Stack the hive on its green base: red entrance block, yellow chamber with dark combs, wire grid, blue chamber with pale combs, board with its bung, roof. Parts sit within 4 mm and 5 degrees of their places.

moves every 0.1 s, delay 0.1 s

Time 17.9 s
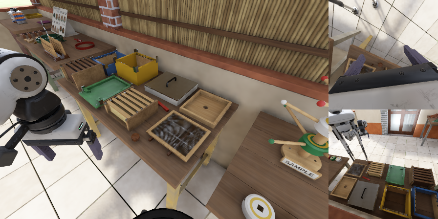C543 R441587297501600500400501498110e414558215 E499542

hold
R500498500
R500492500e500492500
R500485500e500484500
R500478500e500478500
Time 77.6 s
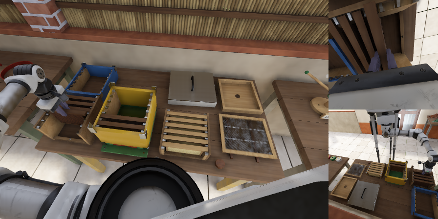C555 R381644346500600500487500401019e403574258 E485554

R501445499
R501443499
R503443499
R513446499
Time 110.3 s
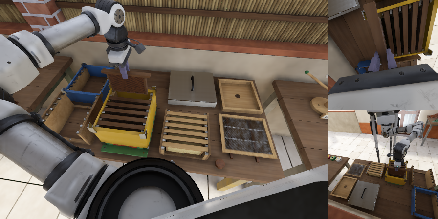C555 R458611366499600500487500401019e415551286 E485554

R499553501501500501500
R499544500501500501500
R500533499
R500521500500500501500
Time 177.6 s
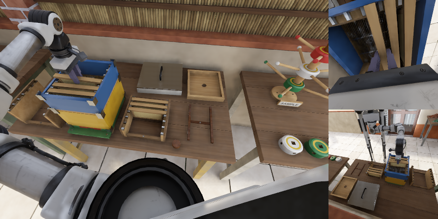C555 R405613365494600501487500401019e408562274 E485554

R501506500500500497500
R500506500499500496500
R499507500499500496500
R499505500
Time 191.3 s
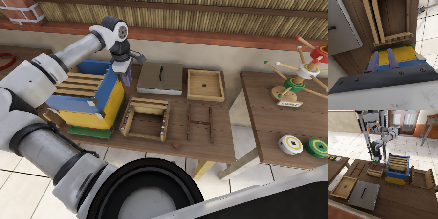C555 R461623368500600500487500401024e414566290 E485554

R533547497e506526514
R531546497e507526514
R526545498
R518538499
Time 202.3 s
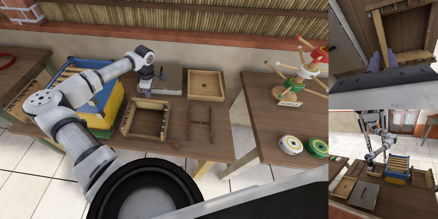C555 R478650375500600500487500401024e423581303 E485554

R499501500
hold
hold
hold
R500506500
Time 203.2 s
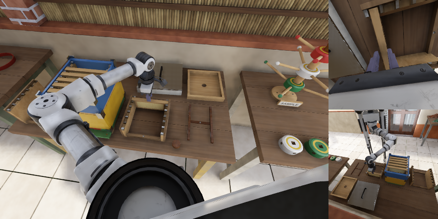C555 R478656375500600500486500401024e423584303 E485554

R500520500
R500513500
R500506500
hold
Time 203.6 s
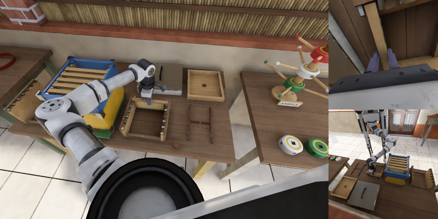C555 R478663375500600500486500401024e424589303 E485554

hold
R500500500500500500476
hold
hold
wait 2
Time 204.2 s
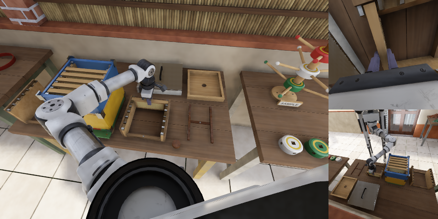C555 R478663375500600500486500401019e424589303 E485554

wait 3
R500493500
R500484500
R500469500
R500457500
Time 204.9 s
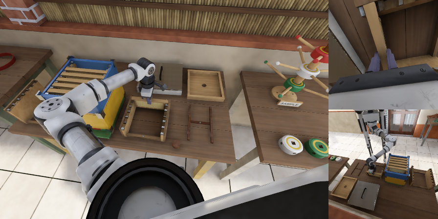C555 R478659375500600500486500401019e423585303 E485554

R499448499
R499444500
R496443501
R493443501
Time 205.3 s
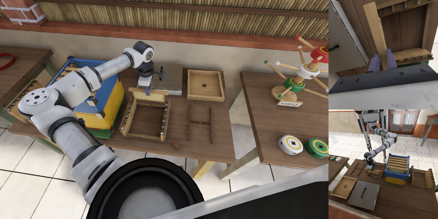C555 R477637375500600501486501401019e422574302 E485554

R491443501
R490443502e501475497
R489444503e502476497
R487445503e503475497
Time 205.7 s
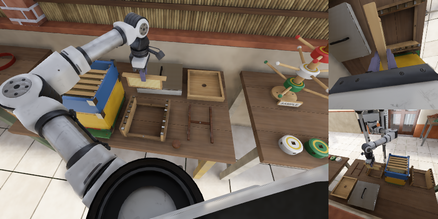C555 R473613376500600500486500401019e422562301 E485554

R480447504
R472453506
R461466509
R452480511e499481490
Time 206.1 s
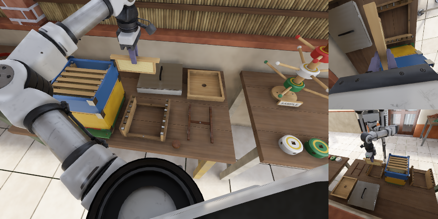C555 R464592378501600500486500401019e423554299 E485554

R446491512e498485491
R444496512
R443499513
R443500514500499501500
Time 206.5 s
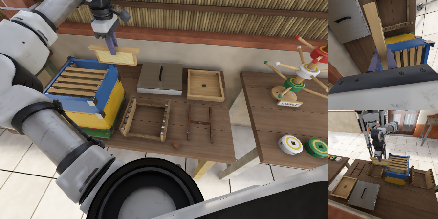C555 R441589383501600500486500401019e422551297 E485554

R444500513
R445500512
R450502512
R458505510
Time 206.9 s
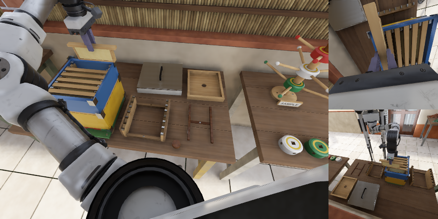C555 R418589388501600500487500401019e425552301 E485554

R475508507
R489509503
R499506502
hold
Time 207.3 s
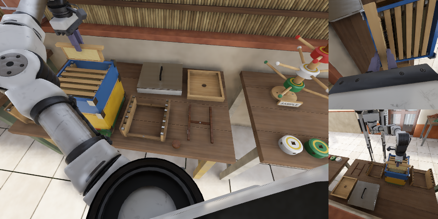C555 R409592390500600500487500401019e427553304 E485554

R501500500
hold
hold
hold
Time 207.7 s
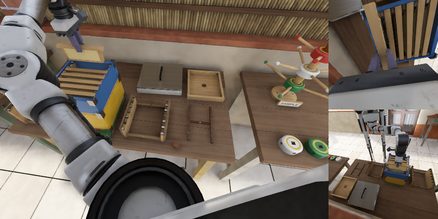C555 R409592390500600500487500401019e427553304 E485554

R500507500
R500517499500500501500
R499530499501500502500
R499538500501500503500
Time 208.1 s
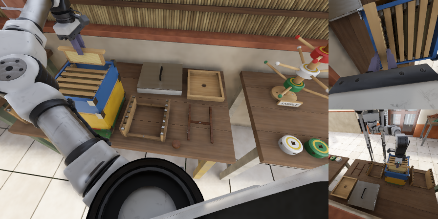C555 R409599390498600501487500401019e424556302 E485554

R499538500501500503500
R500530500500500503500
R499519500
R500511500
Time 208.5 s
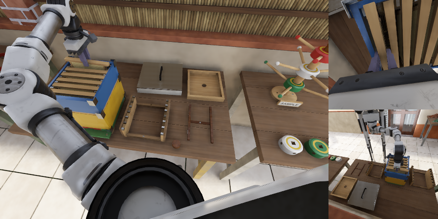C555 R409611390494600501487500401019e421562300 E485554

R501509500
R502508500
R502507500500500498500
R501505500500500497500
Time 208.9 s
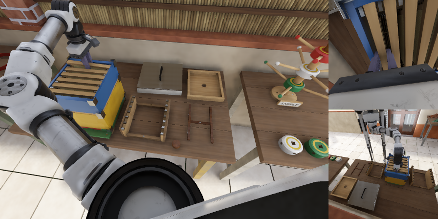C555 R409615390495600501487500401019e421564300 E485554

R501506500500500496500
R500507500500500496500
R500506500
hold
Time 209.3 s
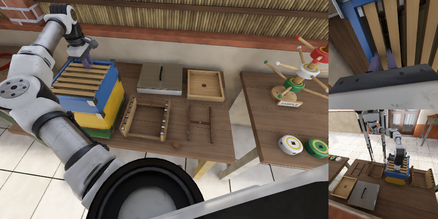C555 R409617390500600501487501401019e421566300 E485554

hold
R500502500499500500510
R500502500499500500505
hold
hold
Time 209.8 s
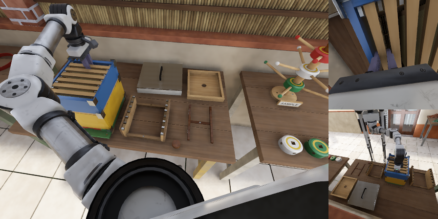C555 R409617390500600500487500401019e421566300 E485554

hold
hold
R500495500
R500488500
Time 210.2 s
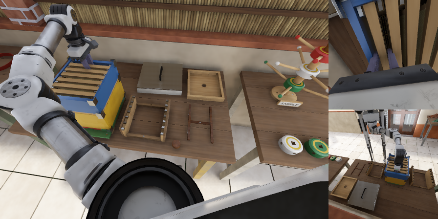C555 R409617390500600500487500401024e421566300 E485554

R500475500
R500462500
R510459500
R526469500
